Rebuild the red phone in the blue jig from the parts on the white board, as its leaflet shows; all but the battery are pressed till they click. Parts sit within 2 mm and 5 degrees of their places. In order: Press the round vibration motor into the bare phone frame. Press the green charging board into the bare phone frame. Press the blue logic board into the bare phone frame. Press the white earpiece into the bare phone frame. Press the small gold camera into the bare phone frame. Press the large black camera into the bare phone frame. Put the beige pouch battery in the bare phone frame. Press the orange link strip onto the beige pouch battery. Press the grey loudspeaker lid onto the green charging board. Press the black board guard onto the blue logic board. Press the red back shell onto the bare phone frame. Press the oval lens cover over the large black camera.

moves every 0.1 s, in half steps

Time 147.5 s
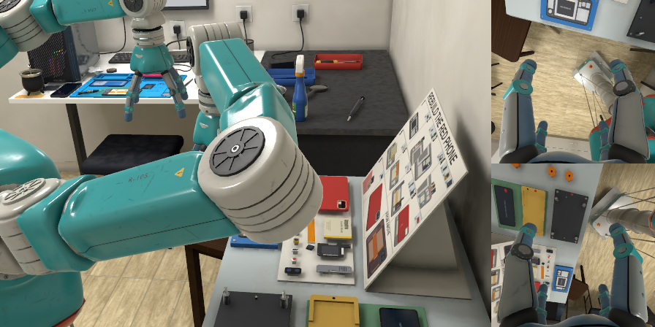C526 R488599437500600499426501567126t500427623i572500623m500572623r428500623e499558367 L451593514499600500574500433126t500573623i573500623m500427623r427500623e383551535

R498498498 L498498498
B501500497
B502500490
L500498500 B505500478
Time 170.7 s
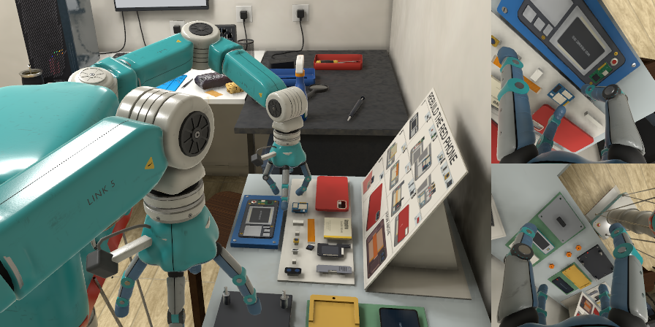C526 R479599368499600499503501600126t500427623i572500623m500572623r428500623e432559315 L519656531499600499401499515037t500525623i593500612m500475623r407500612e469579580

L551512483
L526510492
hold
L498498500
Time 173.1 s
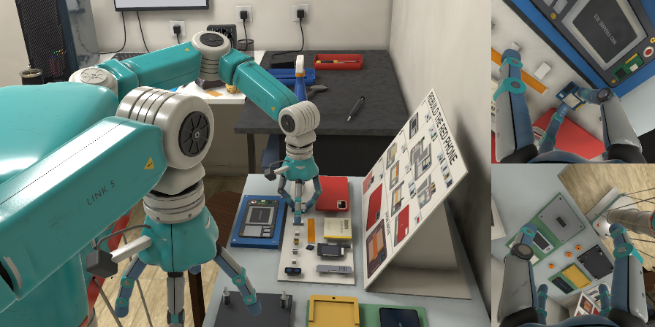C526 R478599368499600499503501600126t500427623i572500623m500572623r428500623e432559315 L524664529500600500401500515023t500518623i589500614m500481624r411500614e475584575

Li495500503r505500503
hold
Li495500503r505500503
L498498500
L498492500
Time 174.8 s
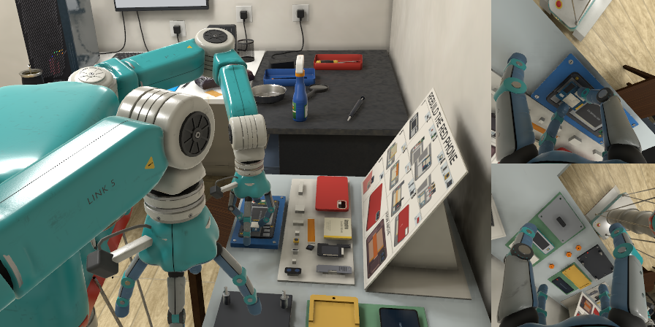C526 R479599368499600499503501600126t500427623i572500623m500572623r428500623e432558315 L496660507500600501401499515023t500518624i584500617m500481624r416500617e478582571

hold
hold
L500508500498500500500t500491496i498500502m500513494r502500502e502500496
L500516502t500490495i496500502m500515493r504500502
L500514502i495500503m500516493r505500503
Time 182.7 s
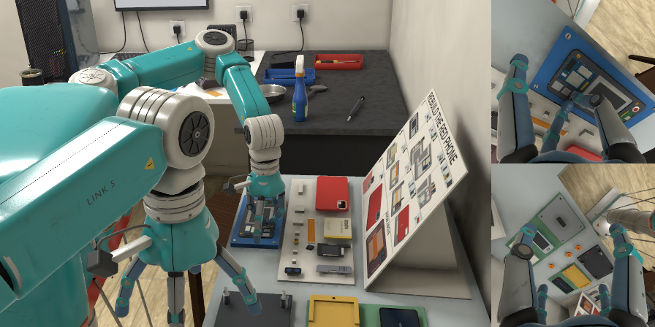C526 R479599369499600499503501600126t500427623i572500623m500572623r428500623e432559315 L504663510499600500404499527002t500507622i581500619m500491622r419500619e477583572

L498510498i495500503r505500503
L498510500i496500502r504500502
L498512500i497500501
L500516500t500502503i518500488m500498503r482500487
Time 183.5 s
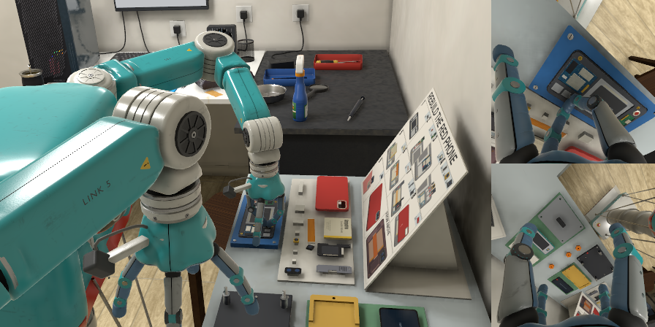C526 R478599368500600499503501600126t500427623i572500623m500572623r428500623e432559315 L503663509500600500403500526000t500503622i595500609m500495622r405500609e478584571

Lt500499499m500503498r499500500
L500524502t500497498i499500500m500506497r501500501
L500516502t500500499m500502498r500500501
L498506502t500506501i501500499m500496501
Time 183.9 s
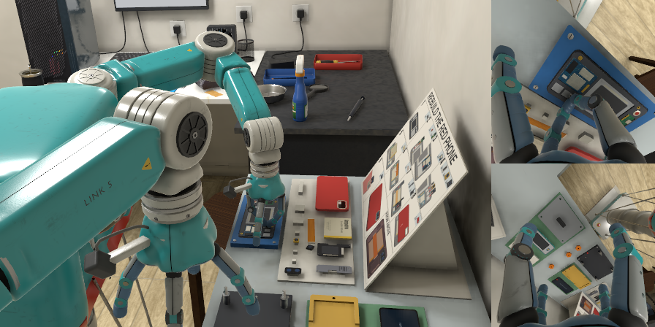C526 R478599368499600499503501600126t500427623i572500623m500572623r428500623e432559315 L504663509500600500403499526000t500504622i594500610m500495622r404500609e478584571

L498500502t500510501m500491501r499500499e502494498
L498494502t500510502
L498486500t500509502m500492502
L498478500t500503501
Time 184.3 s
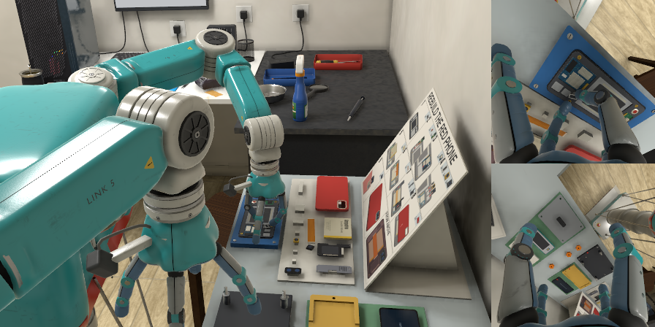C526 R478599369499600499503501600126t500427623i572500623m500572623r428500623e432558315 L504662510499600500403499526014t500514623i596500608m500487623r407500611e478582571

L500476500r498500498
L500478500r498500498
L498486500r498500498
L498492500r498500498
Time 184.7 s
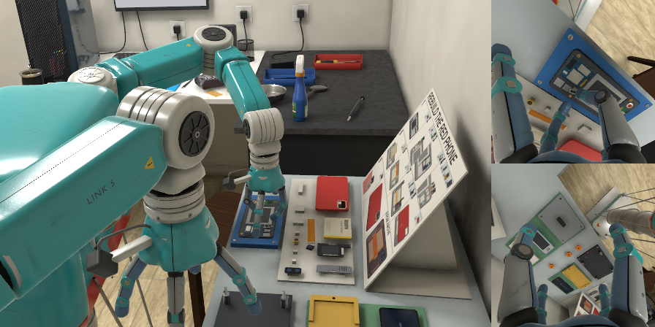C526 R478599368499600499503501600126t500427623i572500623m500572623r428500623e432558315 L503659510499600500404499526015t500514623i596500608m500486623r408500612e477580572

Lr496500496
hold
L498498500500498500500
L498498500500482500500
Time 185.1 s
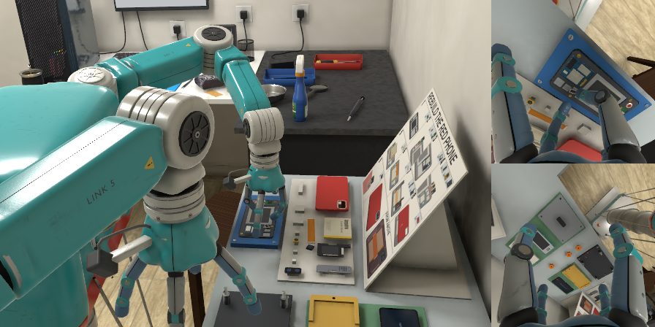C526 R479599368499600499503501600126t500427623i572500623m500572623r428500623e432558315 L504658510499600500403499524015t500514623i596500608m500486623r408500612e477580572

L498498500502464500500
L498498500502450500500
L500498500500444500500
L498498500500438500500
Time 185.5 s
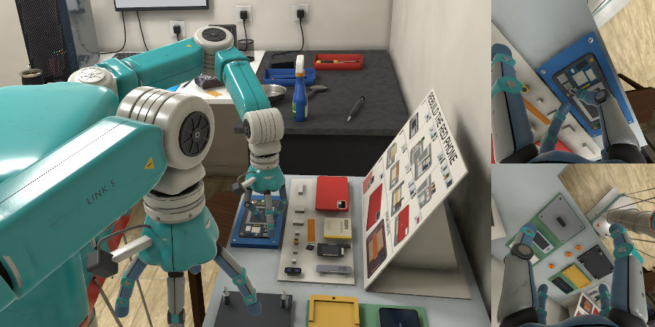C526 R479599368499600499503501600126t500427623i572500623m500572623r428500623e432558315 L504659510499600501401499487015t500514623i596500608m500486623r408500612e477581572

L498496500500434500500
L498496500500430500500e500496500
L498496500500428500500
L498496500500428500500
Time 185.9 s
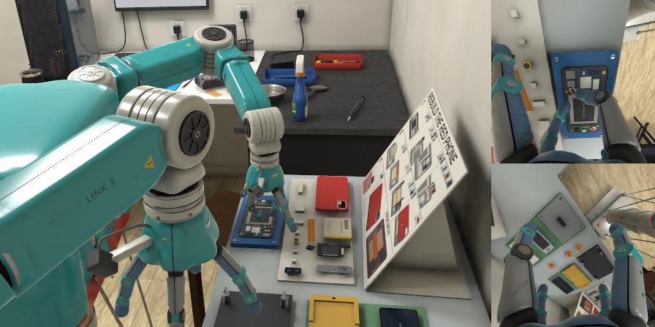C526 R478599368499600499503501600126t500427623i572500623m500572623r428500623e432558315 L503658510499600501421499439015t500514623i596500608m500486623r408500612e477580572

L498498500500428500500
L498496500500430500500
L498496500500432500500e498496502
L498498500500434500500
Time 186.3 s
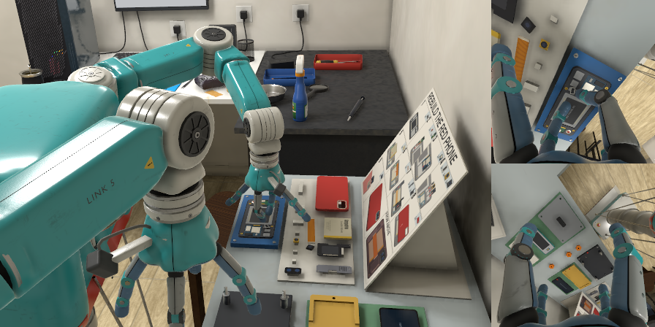C526 R478599369499600499503501600126t500427623i572500623m500572623r428500623e432558315 L503658510498600500461500408015t500514623i596500608m500486623r408500612e477581572

L498498500500440500500
L498496500500446500500
L498496500500456500500
L500496500500474500500
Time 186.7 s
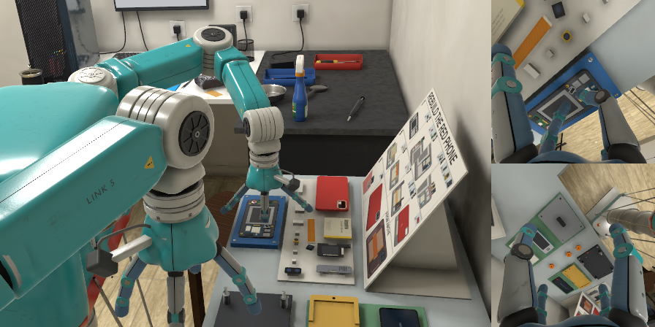C526 R479599369499600499503501600126t500427623i572500623m500572623r428500623e432558315 L503658510498600500496500400015t500514623i596500608m500486623r408500612e477581572

hold
hold
L498498500
L498500500
L498508500502500498500
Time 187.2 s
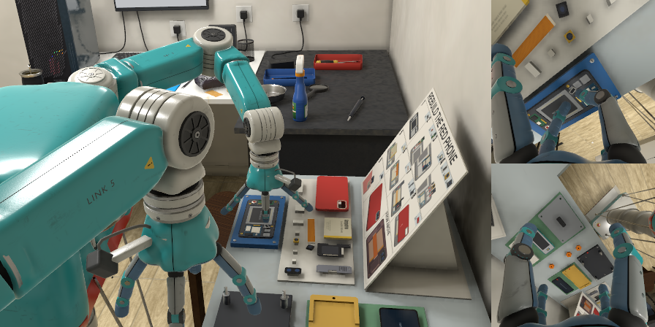C526 R479599368499600499503501600126t500427623i572500623m500572623r428500623e432558315 L503658510499600500498500400015t500514623i596500608m500486623r408500612e477581572

L496516500
L496520500
L498520500
L500514500
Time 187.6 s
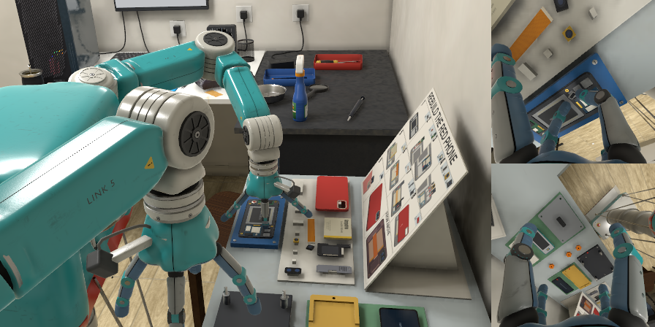C526 R479599369499600499503501600126t500427623i572500623m500572623r428500623e432558315 L503663510499600501498501400015t500514623i596500608m500486623r408500612e477583572

L500508498
L498504500
hold
hold
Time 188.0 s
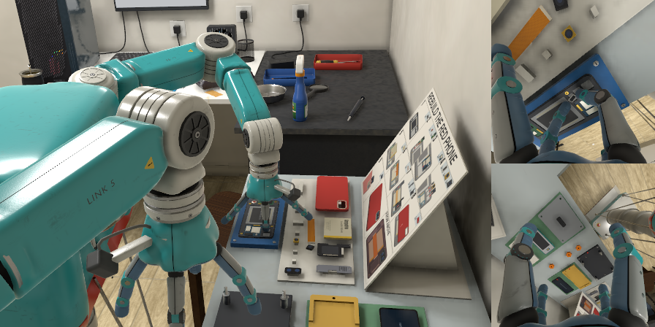C526 R479599369499600499503501600126t500427623i572500623m500572623r428500623e432558315 L503664510499600501498501400015t500514623i596500608m500486623r408500612e478584571

L498496500
hold
hold
Lt500495500m500504500
Lt500494500m500505500
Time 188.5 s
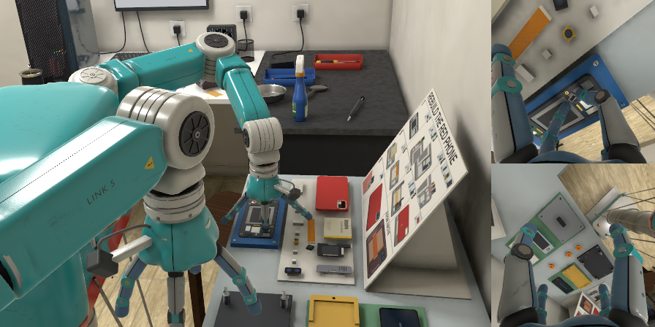C526 R479599368499600499503501600126t500427623i572500623m500572623r428500623e432558315 L503664510499600501498501400014t500514624i596500608m500486623r408500612e478584572

Lt500494500m500505500
Lt500499500
Lt500496497i499500501m500506496r497500497
Lt500495496i495500504m500508495r499500499
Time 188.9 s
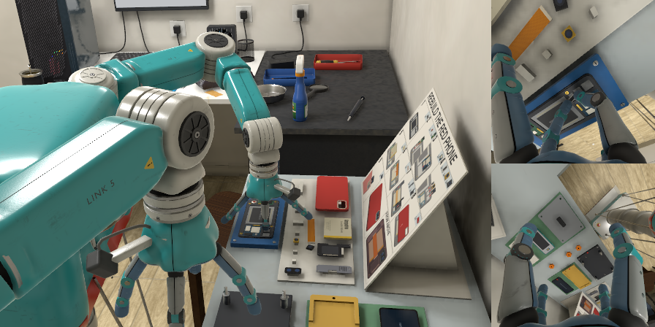C526 R478599368499600499503501600126t500427623i572500623m500572623r428500623e432558315 L503664510499600501498501400008t500510624i596500608m500489624r408500612e478584572

Lt500493497m500509496r501500501
Li495500504r502500501
Lt500497499i495500504r501500501
Li495500504m500508496r501500501
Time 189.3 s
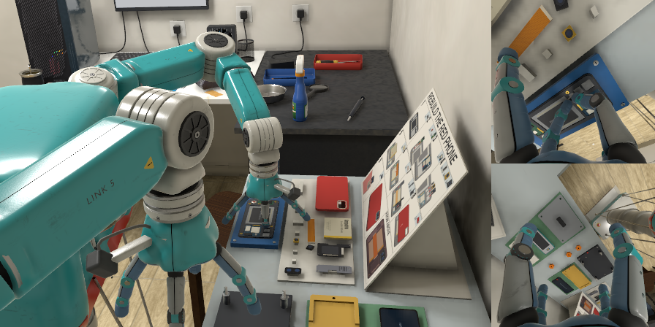C526 R478599368499600499503501600126t500427623i572500623m500572623r428500623e432558315 L503664510499600501498501400004t500506622i591500613m500489624r410500614e478584572

Li494500504r503500502
Lr502500501
L498496498
L498494498i497500502r502500501
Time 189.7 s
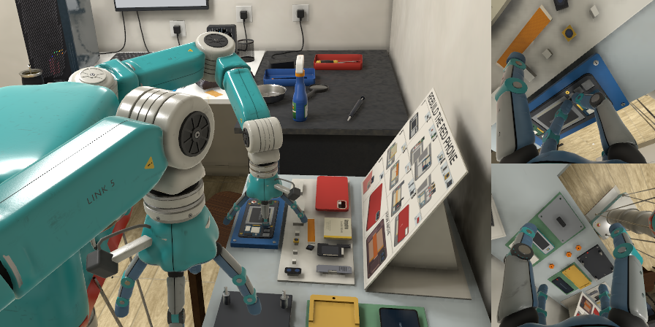C526 R479599369499600499503501600126t500427623i572500623m500572623r428500623e432558315 L503664510499600501498501400004t500506622i585500617m500490624r413500615e478584572

L498488498r504500502
L500482500500496500500r505500503
L500484500500482500500
L500492500500466500500t500498499m500505498r501500501e498492502
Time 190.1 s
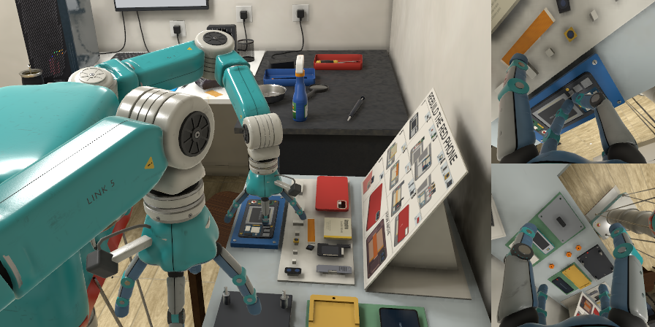C526 R478599369499600499503501600126t500427623i572500623m500572623r428500623e432558315 L503661510499600501503501400001t500507622i583500618m500492623r417500618e477583572

L500496500500452500500i501500499m500504498r499500500e500492500
L500496500500444500500i502500498r498500499
L500496500500440500500i503500498r498500499
L500498500500436500500
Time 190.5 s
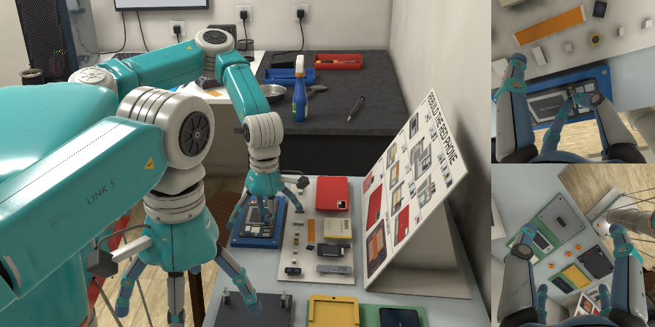C526 R479599368499600499503501600126t500427623i572500623m500572623r428500623e432558315 L503661510499600501541501409001t500507622i584500617m500492623r415500617e477582572

L500498498500436500500
L500496498500436500500
L500496498500438500500r499500499
L498496500500442500500
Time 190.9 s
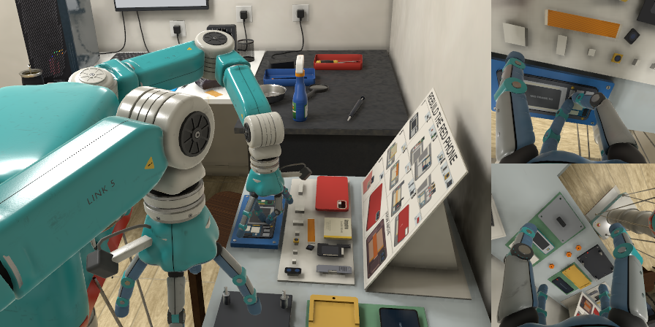C526 R479599368499600499503501600126t500427623i572500623m500572623r428500623e432558315 L503661509499600500578501438001t500507622i586500616m500492623r414500617e477583572

L498496500500448500500
L500496500500456500500
L500498500500474500500
hold
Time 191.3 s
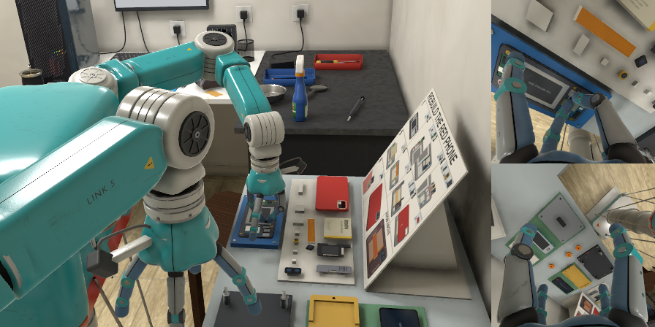C526 R479599368499600499503501600126t500427623i572500623m500572623r428500623e432558315 L504661509499600500593501464001t500507622i586500616m500492623r413500616e477584572

hold
hold
L496496500500478500500e502494498
L496496500502458500500
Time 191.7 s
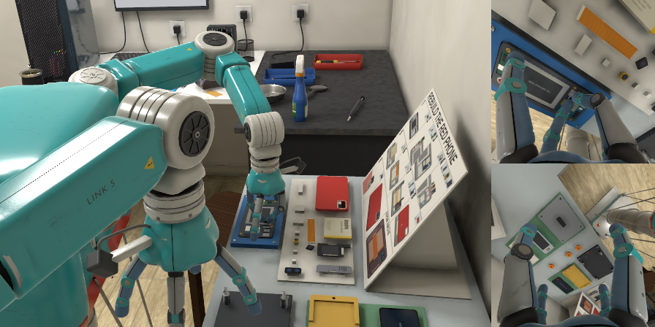C526 R479599368499600499503501600126t500427623i572500623m500572623r428500623e432558315 L503661509499600500594501466001t500507622i586500616m500492623r413500616e477583572

L496498502502466498500
hold
hold
L500496500
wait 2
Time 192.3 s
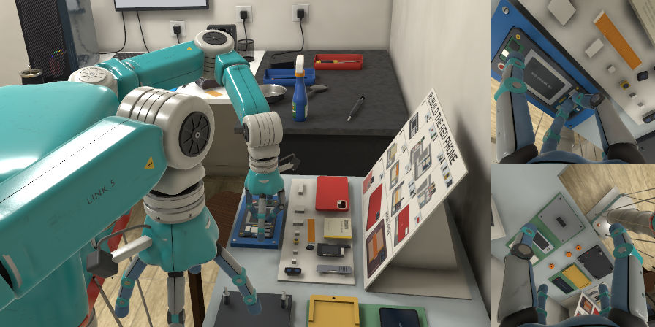C526 R479599368499600499503501600126t500427623i572500623m500572623r428500623e432558315 L503660510499600501599501485001t500507622i586500616m500492623r413500616e477583572

L498508498
L498516498r501500501
L498516500i499500501
L500510500m500505498r502500501
